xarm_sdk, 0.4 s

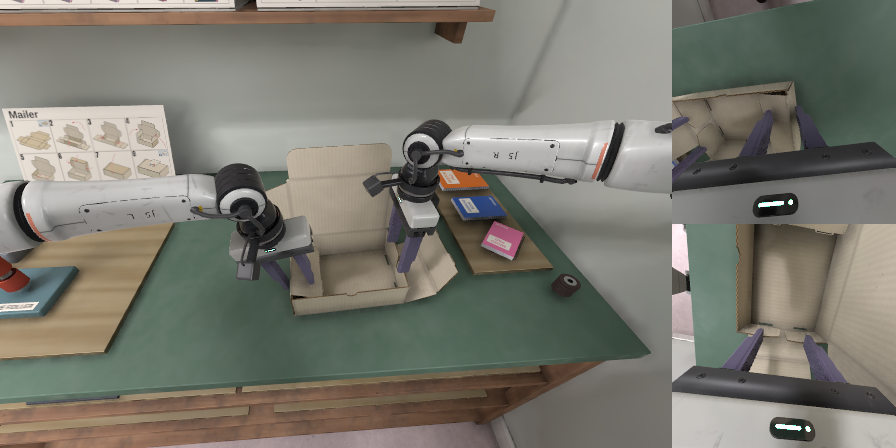R 531 -154 82, 1 2 -100, 100 8 1, 75. L 474 66 69, 13 -19 -97, -8 98 -20, 43. Base. Camera 150 -3 539, 72 -3 -69, -3 -100 0
right.set_servo_cartesian([531.4, -153.9, 82.3, 179.3, -0.9, 94.8])
right.set_gripper_position(499)
left.set_servo_cartesian([474.1, 66.1, 69.4, -168.4, 6.3, -174.3])
left.set_gripper_position(285)
base.move(0.0, 0.0, 0.0)

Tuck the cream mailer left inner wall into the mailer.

right.set_servo_cartesian([532.0, -155.3, 71.3, 180.2, -0.9, 94.7])
right.set_gripper_position(503)
left.set_servo_cartesian([470.8, 70.2, 45.7, -179.6, 15.8, -175.5])
left.set_gripper_position(0)
